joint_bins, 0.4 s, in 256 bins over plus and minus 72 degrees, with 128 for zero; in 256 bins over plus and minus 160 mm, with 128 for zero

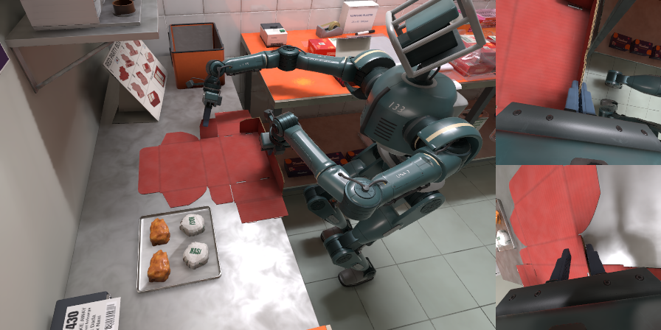R joints 89 35 -89 48 -68 68 11, 672 -257 864, 29 43 -85, 1 -89 -45, 30. L joints 85 19 -82 93 -87 72 -18, 457 -53 860, 0 -42 -91, -100 -1 0, 3. Torso joints 267. Base. Camera 726 698 1588, -17 -68 -71, -98 21 3

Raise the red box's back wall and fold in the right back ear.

137 118 111 136 103 126 148 27 129 128 126 128 129 127 128 0 128 128 128 128
